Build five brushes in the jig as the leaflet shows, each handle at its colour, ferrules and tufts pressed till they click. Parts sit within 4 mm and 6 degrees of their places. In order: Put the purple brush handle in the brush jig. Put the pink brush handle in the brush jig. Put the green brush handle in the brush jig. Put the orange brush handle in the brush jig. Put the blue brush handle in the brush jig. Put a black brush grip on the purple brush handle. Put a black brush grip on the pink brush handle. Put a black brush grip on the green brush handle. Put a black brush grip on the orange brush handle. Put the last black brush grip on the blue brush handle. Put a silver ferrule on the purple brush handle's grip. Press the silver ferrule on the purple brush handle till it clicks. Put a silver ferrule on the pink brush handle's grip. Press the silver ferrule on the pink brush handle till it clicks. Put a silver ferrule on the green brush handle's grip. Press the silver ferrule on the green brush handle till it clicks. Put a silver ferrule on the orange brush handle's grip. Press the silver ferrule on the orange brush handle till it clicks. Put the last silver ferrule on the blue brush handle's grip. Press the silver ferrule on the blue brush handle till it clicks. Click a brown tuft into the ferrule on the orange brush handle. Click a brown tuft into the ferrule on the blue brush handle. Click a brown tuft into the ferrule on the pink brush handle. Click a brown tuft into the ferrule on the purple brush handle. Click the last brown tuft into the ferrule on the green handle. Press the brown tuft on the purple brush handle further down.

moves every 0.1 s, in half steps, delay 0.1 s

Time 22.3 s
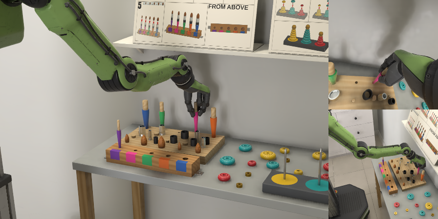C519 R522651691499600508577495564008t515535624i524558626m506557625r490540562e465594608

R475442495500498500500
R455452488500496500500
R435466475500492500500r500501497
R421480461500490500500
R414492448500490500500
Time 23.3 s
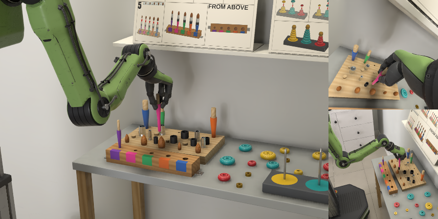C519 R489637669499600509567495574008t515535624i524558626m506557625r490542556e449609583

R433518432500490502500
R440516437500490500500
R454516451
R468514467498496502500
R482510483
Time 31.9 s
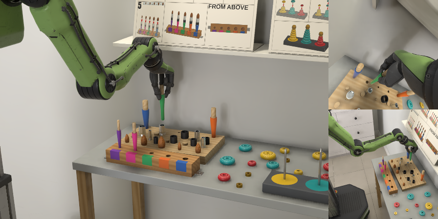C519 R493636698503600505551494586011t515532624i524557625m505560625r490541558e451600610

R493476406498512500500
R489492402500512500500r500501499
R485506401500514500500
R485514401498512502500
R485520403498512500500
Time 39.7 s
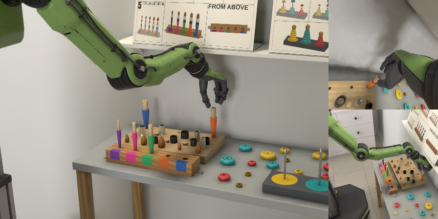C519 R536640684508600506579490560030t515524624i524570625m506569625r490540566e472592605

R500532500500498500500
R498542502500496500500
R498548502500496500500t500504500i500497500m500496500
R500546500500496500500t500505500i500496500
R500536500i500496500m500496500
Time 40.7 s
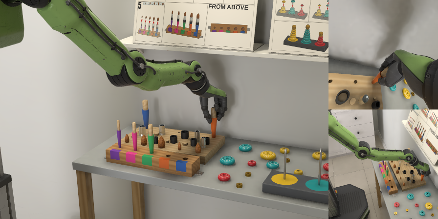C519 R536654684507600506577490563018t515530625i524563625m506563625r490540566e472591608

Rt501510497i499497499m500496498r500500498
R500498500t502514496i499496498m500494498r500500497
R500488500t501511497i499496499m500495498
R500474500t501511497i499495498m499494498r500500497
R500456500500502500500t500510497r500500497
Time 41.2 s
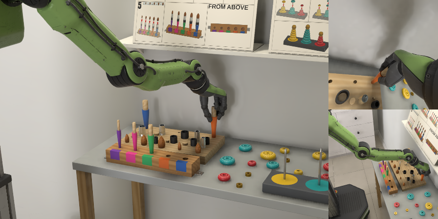C519 R536652684508600506577490563016t515532624i524563625m507563625r490540563e472591607

R496444497500504500500
R486442486500504500500t500511497m500495498r500500497
R474452472500504500500
R462464456500504500500r500501497
R451474445500504500500t501513496i499494499m500494498
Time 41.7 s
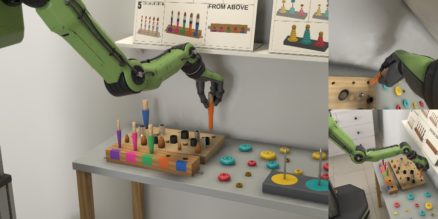C519 R532639680508599506579490560015t515532624i523562625m506562625r490541559e471595600

R442486434500504500500t501515495i499493498m500493497r500501498
R437496429r500501498
R435504427t501516495i499492498m500492497
R435508427r500501499
R433514426500496502500
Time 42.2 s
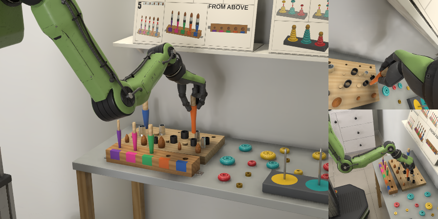C519 R516636661509599506581489558015t515532624i524562625m506562625r490542556e465604578

R435516427498494502500
R439518431498494500500
R446520438500492500500
R458518452500492500500
R470514468500494502500
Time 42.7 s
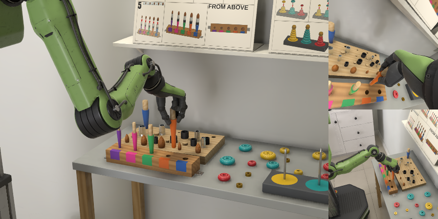C519 R502640643508599506577490563015t515532624i524562625m506562625r490543556e459605554

R482512483
R491508495
R496504499
R498502500500498500500
hold
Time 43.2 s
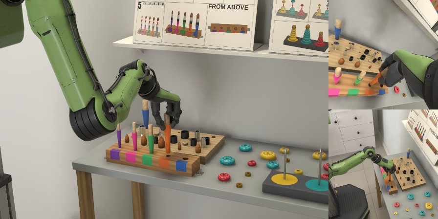C519 R497642638507600507576490565015t515532624i524562625m506562625r490543556e456604548

hold
hold
R500500500
Rt500516495
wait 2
R500502500
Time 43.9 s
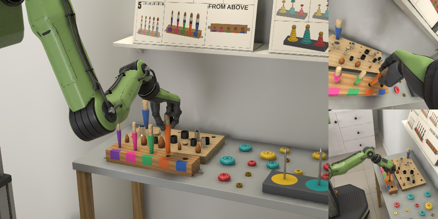C519 R497643638508599507575490565015t515532624i524562625m506562625r490543556e456604547

R500506500
R500510500
R500512500500498500500
R500512500
R500510500500498500500
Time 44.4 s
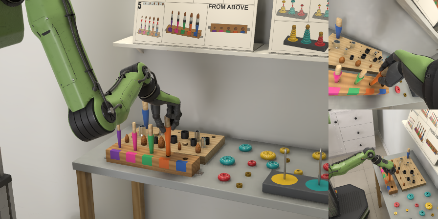C519 R497645638507600507575490566015t515532624i524562625m506562625r490543556e456604547

R498510500
R498510500500498500500
R500510500
R500512500500498500500
R500512500
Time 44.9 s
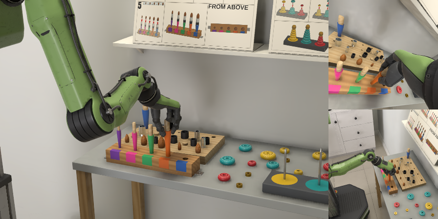C519 R497648638507600507574490567015t515532624i524562625m506562625r490543556e455605547

R500510500500498500500
R500510500
R500510500
R500512500500498500500
R500512500
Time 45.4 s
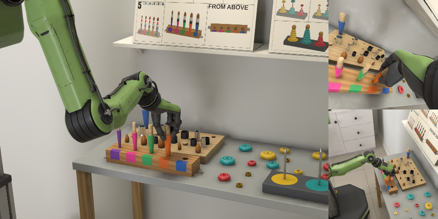C519 R497651638507600507573490568015t515532624i524562625m506562625r490543556e454605547

R500510500
R500510500500498500500
R498508500
R498504500
hold
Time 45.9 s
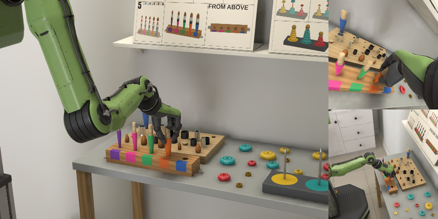C519 R497654638507600507572490569015t515532624i524562625m506562625r490543556e453605547

hold
Rt500508498i499496499m500496499
R500500500t501500500i500499500m500499500
Rt500499500i500502500m500502500
Rt500498500i500503500m500503500
R500500500t500497500i500504500m500504500
R500496500t500494500i500505500m500505500r500499502
R500484500500502500500r500499505
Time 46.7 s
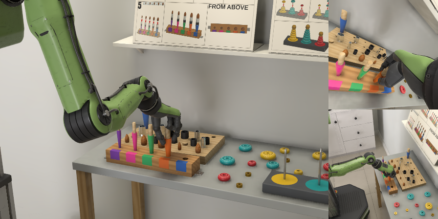C519 R497653638507600507572490569022t515529624i524566626m506566625r490543556e453605547

R500470500500504500500r500499506
R500450502500508500500r500499505
R500436502500510500500r500499505
R499436506500508500500r500499504
R496446516t500498500i500502500m500502500
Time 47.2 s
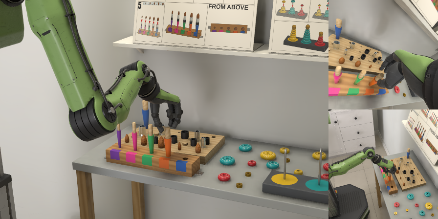C519 R497641638508600507576490565030t515524624i524569625m506569625r490541564e456604547

R488456545500496500500r500500502
R482466572500488502500i500502500
R477480594498482502500
R474490603498476502500
R472498605498474502500
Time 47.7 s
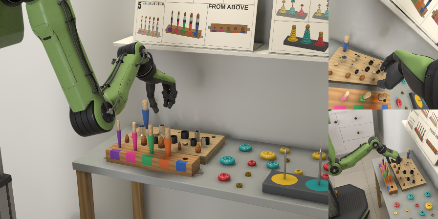C519 R494632653506600506571491570033t514523624i524571625m506571625r490540566e453609565

R472502605498474502500
R472506605500474502500
R472510605500476502500
R472514605498476502500
R472516603498478502500
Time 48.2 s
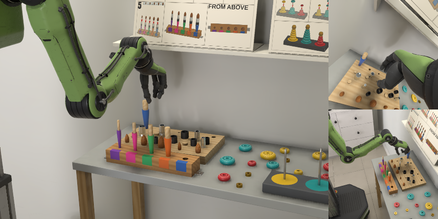C519 R485634685503600505551494586033t514523624i524571625m506571625r490541566e446608593

R472520601500480500500
R475522593502482500500
R480520570502488500500
R486516546500492500500
R493512525
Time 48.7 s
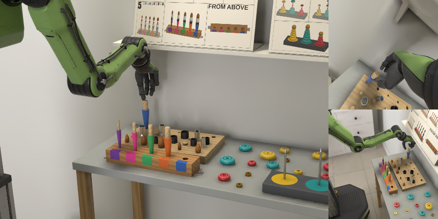C519 R479639708502600504536496593033t514523624i524571625m506571625r490541566e444599615

R496506512502498500500
hold
R500502500
R500502500
hold
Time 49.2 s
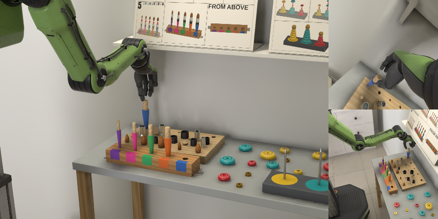C519 R478640711502600504534495594033t514523624i524571625m506571625r490541566e444597618

hold
R498514500
R498530500
R498544500500500500500
R500548500t501504500i500495500m500496500
R500544500t501505500m500495500
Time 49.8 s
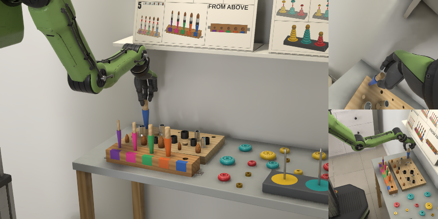C519 R478646711502600505534495594033t514523624i524571625m506571625r490541566e444597618

R500536500i500494500m500495500
R500522500t500504500i500494500m500495500
R500510498t500504500i500494500m500495500
Ri500494500m500495500
Rt500502499i500498499m500499499
